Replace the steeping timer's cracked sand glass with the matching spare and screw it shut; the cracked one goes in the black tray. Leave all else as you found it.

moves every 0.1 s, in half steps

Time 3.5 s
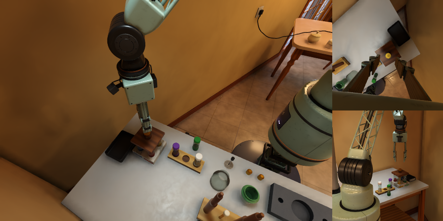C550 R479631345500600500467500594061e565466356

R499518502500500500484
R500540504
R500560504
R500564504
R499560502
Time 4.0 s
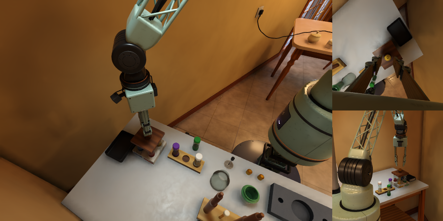C550 R479643346501600500467500594045e560472356

R501556503
R502542501
R502530501
R500514500
R500504500
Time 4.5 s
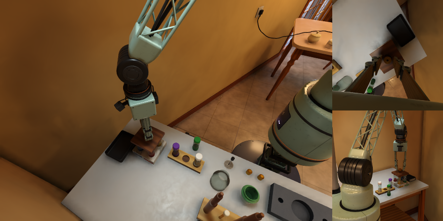C550 R479651346500600500467500594045e555477355

hold
R500500500500500500460
R500500500500500500460
R500500500500500500460
R500500500500500500460
R500500500500500500469
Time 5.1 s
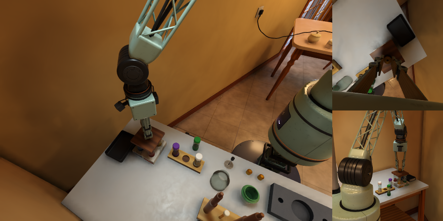C550 R479651346500600500467500594029e555477355

hold
hold
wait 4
R500502500500484500500
R500502500500466500500
R500504500500442500500
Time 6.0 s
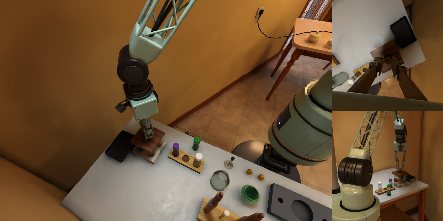C550 R479651346500600500453500588028e555477355

R500504500500426500500
R500504500500416500500
R500504500500414500500
R500504500500416500500
R500504500500416500500
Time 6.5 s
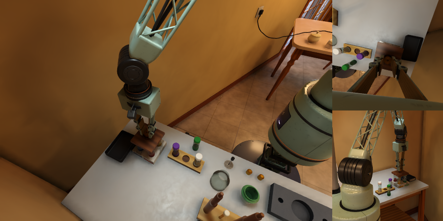C550 R479651346500600500405500532028e555477355

R500504500500416500500
R500504500500414500500
R500504500500414500500
R500504500500416500500
R500504500500416500500
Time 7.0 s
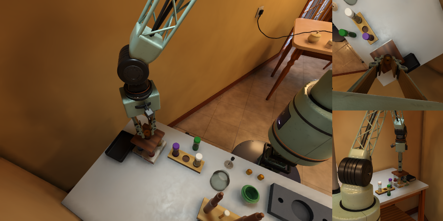C550 R479651346500600500409500458028e555477355

R500504500500416500500
R500504500500414500500
R500504500500414500500
R500504500500414500500
R500504500500416500500
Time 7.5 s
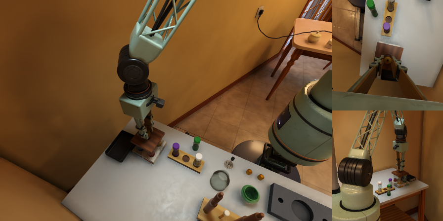C550 R479651346500600500465500407028e555477356

R500504500500416500500
R500504500500416500500
R500504500500414500500
R500504500500414500500
R500504500500414500500
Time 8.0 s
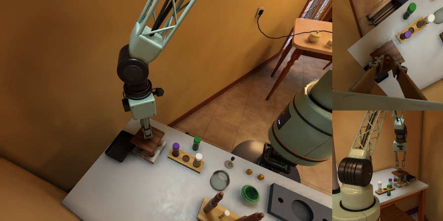C550 R479651346500600500539500408028e555477356

R500504500500416500500
R500504500500416500500
R500504500500416500500
R500504500500414500500
R500504500500414500500
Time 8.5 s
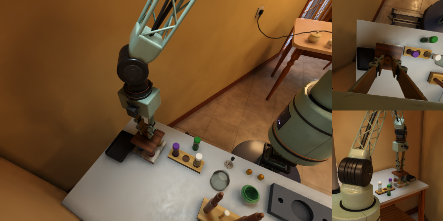C550 R479651346500600500592500461028e555477356

R500504500500414500500
R499504502500416500500
R499504502500416500500
R499504502500416500500
R500504500502414501500
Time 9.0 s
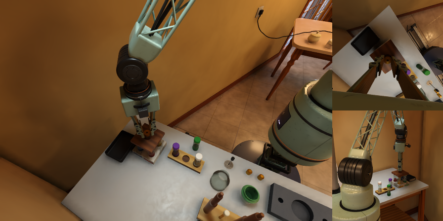C550 R479651346500600500594500535028e555477356

R500504500502414501500
R499506502500414500500
R499506502498416499500
R499506502500416500500
R500506500501416503500
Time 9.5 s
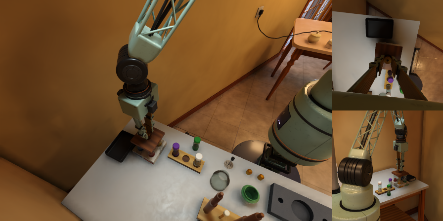C550 R479651346500600500543500590028e555477356

R500504500501426503500
R499500502500442500500
R499498502501464498500
hold
hold
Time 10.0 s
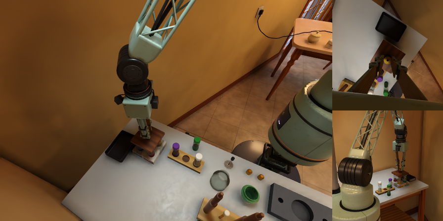C550 R479651346500600500509500600028e555477356

R500498500500500500510
R500498500500500500509
hold
R500500500
hold
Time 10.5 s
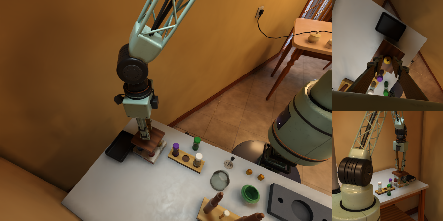C550 R479651346500600500509500600037e555477356

R500500500500522500500
R500500500500556500500
R500500500500578500500
R500500500500586500500
R500500500500586500500
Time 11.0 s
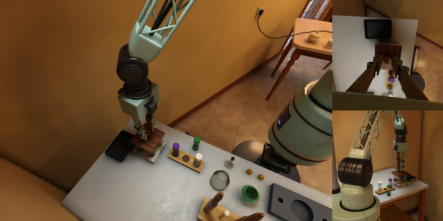C550 R479651346500600500561500579037e555477356

R500500500500586500500
R500500500500586500500
R500500500500586500500
R500500500500586500500
R500500500500586500500
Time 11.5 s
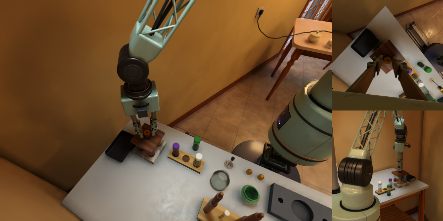C550 R479651346500600500599500513037e555477356

R500500500500586500500
R500500500500584500500
R498500499500584500500
R498500499500586500500
R500500500500586500500
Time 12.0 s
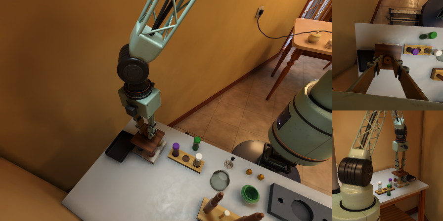C550 R479651346500600500579500439037e555476356

R500500500500586500500
R500500500500586500500
R500500500500586500500
R500500500500586500500
R500500500500586500500
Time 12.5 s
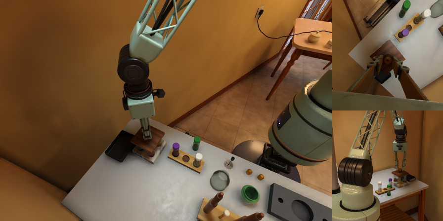C550 R479651346500600500513500401037e555476355

R500500500500586500500
R500500500500586500500
R500500500498584499500
R500500500498584499500
R499500502500586500500
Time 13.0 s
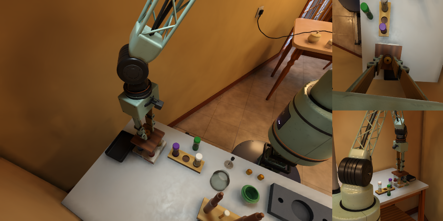C550 R479651346500600500446500416037e555477356

R500500500500586500500
R500500500500586500500
R500500500500586500500
R500500500500586500500
R500500500500584500500
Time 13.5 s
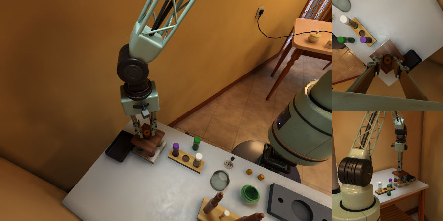C550 R479651346500600500401500486037e555477356

R500500500500584500500
R500500500500586500500
R500500500500586500500
R500500500500586500500
R500500500500586500500
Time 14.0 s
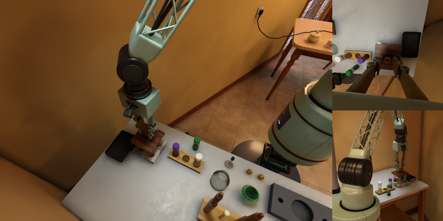C550 R479651346500600500415500553037e555477356

R500500500500586500500
R500500500500586500500
R500500500500578500500
R500500500500548500500
hold
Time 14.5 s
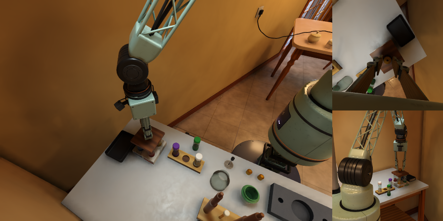C550 R479651346500600500468500595037e555477356

hold
R500500500500498500463
hold
hold
hold
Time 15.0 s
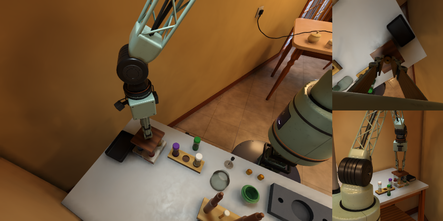C550 R479651346500600500468500595028e555477356

hold
hold
R500500500500492500500
R500500500500464500500
R500500500500434500500
R500500500500418500500
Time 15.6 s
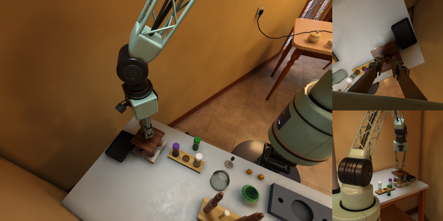C550 R479651346500600500445500584028e555477356

R500500500500418500500
R500500500500418500500
R500500500500416500500
R500500500500416500500
R500500500500418500500
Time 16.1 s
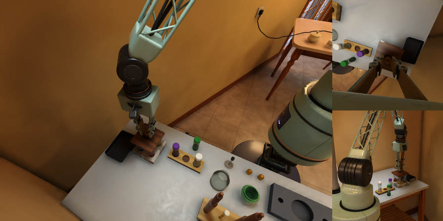C550 R479651346500600500403500523028e555477356

R500500500500418500500
R500502500500416500500
R499502502500418500500
R499502502500418500500
R500502500500416500500
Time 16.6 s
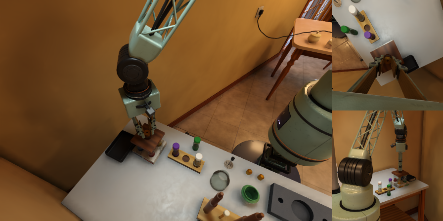C550 R479651346500600500413500451028e555477356

R500502500500416500500
R500502500500418500500
R500502500500418500500
R500502500500418500500
R500502500500416500500
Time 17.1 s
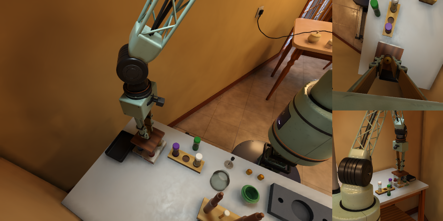C550 R479651346500600500471500404028e555477356

R500502500500416500500
R500502500500418500500
R500502500500418500500
R500502500500416500500
R500502500500416500500
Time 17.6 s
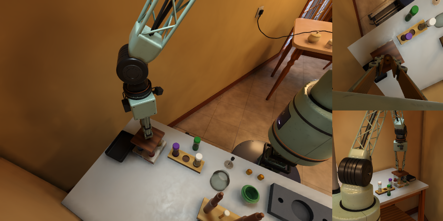C550 R479651346500600500545500410028e555477355

R500502500500418500500
R500502500500418500500
R500502500500418500500
R500502500500416500500
R500502500500418500500
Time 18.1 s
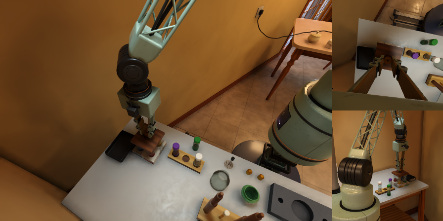C550 R479651346500600500594500465028e555477355

R500502500500416500500
R500502500500418500500
R500502500500418500500
R500502500500418500500
R500502500500416500500
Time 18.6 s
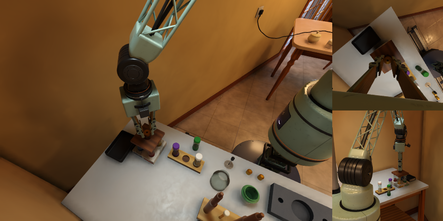C550 R479651346500600500595500532028e555476355

R500502500500416500500
R500502500500416500500
R500502500500418500500
R500502500500418500500
R500502500500424500500
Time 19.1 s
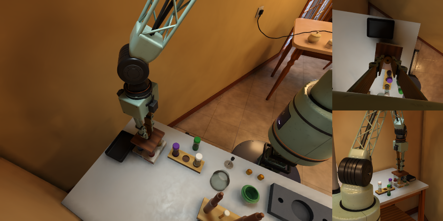C550 R479651346500600500540500592028e555476355

R500502500500440500500
R500500500500460500500
R500500500500480500500
hold
hold
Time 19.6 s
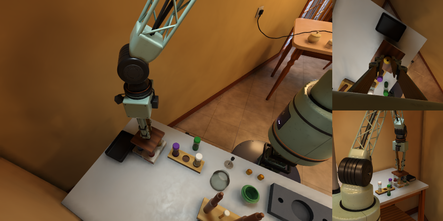C550 R479651346500600500509500600028e555476356

R500500500500500500510
R500500500500500500508
hold
hold
R500500500500504500500
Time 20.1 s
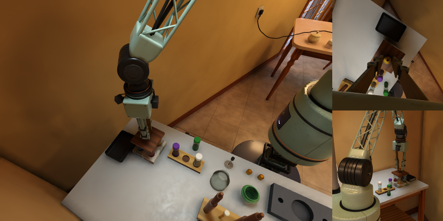C550 R479651346500600500509500600036e555476356

R500500500500528500500
R500500500500560500500
R500500500500582500500
R500500500500586500500
R500500500500586500500
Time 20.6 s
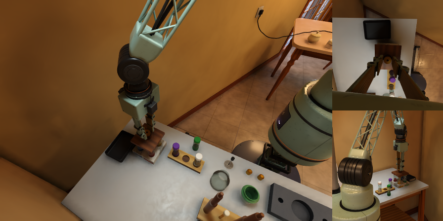C550 R479651346500600500564500577036e555476355

R500500500500586500500
R500500500500586500500
R500500500500586500500
R500500500500586500500
R500500500500586500500
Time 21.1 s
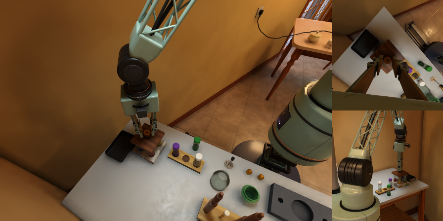C550 R479651346500600500600500510036e555476355

R500500500500586500500
R500500500500586500500
R500500500500584500500
R500500500500584500500
R500500500500586500500
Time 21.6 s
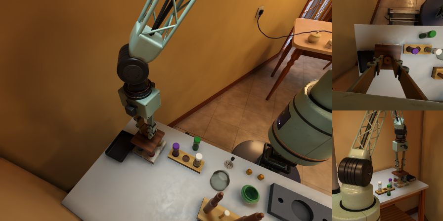C550 R479651346500600500578500437036e555476355

R500500500500586500500
R500500500500586500500
R500500500500586500500
R500500500500586500500
R500500500500584500500
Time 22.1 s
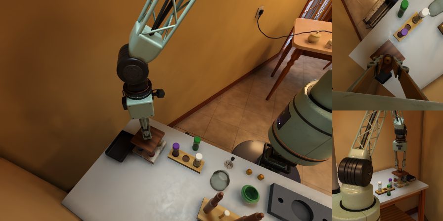C550 R479651346500600500510500401036e555476355

R500500500500584500500
R500500500500586500500
R500500500500586500500
R500500500500586500500
R500500500500586500500
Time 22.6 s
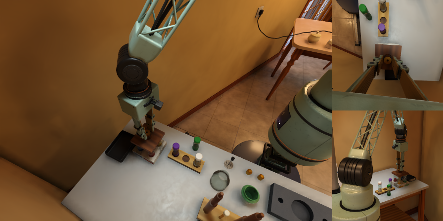C550 R479651346500600500437500422036e555477355

R500500500500586500500
R500500500500586500500
R500500500500586500500
R500500500500586500500
R500500500500584500500
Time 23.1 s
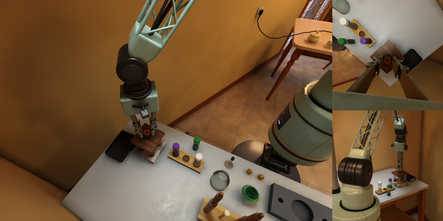C550 R479651346500600500402500482036e555477356

R500500500500584500500
R500500500500586500500
R500500500500586500500
R500500500500586500500
R500500500500586500500
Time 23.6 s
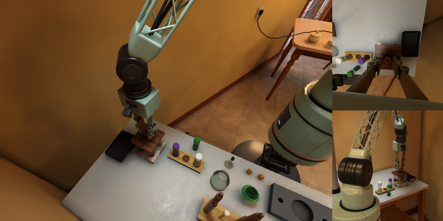C550 R479651346500600500422500562036e555477356

R500500500500586500500
R500500500500584500500
R500500500502572501500
R500500500502540501500
R500500500500512500500
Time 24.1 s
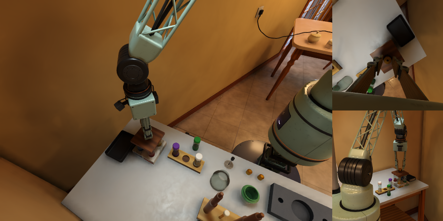C550 R479651346500600500468500595036e555476355

hold
R500500500500500500464
hold
hold
hold
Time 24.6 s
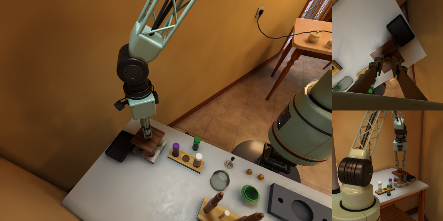C550 R479651346500600500468500595029e555476355

R500500500500486500500
R500500500500456500500
R500500500500430500500
R500500500500418500500
R500500500500416500500
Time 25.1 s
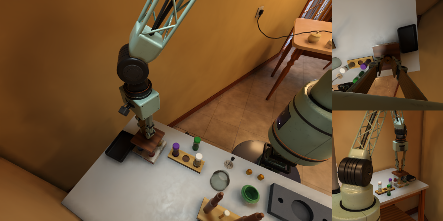C550 R479651346500600500431500573029e555476355

R500500500500416500500
R500500500500418500500
R500500500500418500500
R500500500500416500500
R500500500500416500500
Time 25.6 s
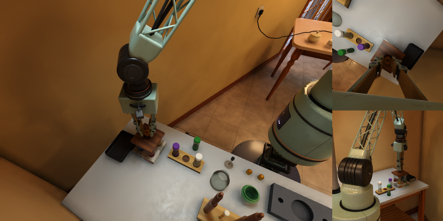C550 R479651346500600500400500498029e555476356

R500500500500418500500
R500500500500418500500
R500500500500418500500
R500500500500418500500
R500500500500416500500
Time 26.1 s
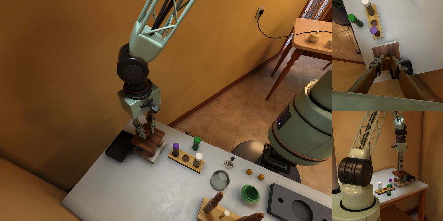C550 R479651346500600500423500436029e555476356

R500502500500416500500
R500502500500418500500
R500502500500418500500
R500502500500416500500
R500502500500416500500
